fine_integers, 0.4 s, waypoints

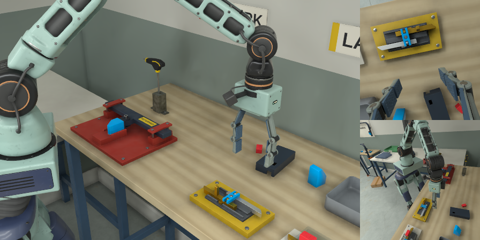R 572 -126 117, 0 0 -100, -49 87 0, 84. Base. Camera 152 -938 667, 24 86 -45, 96 -28 -1
57156,-12560,11689,7958,-30356,-20,8391,0,0,0

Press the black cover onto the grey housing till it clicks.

68047,-4445,10268,8855,-30237,7,8357,-21,9,0
